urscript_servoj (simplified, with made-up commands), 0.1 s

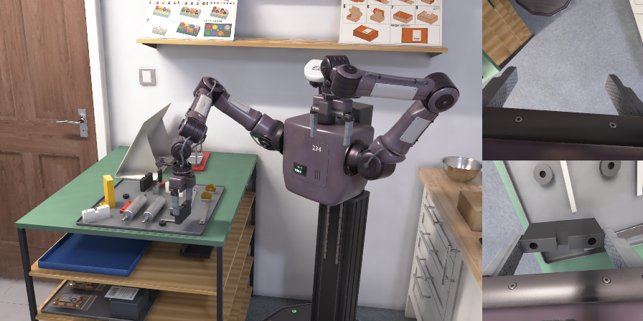R joints -42 139 42 103 -70 30 25, 489 -265 85, 0 0 -100, -89 -46 0, 96. L joints 8 146 29 112 82 115 -62, 259 165 384, 0 0 -100, 0 100 0, 110. Torso joints 631. Base. Camera 1413 961 779, -66 -67 -33, -72 70 2
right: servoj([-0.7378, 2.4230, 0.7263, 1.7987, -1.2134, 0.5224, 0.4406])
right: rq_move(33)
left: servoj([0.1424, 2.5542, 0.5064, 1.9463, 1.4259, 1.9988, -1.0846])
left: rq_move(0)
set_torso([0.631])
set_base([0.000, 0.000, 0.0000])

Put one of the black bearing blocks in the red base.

right: servoj([-0.6611, 2.3832, 0.7031, 1.8231, -1.2641, 0.5509, 0.3957])
right: rq_move(56)
left: servoj([0.1422, 2.5546, 0.5065, 1.9461, 1.4268, 1.9986, -1.0840])
set_base([0.000, 0.000, -0.0003])
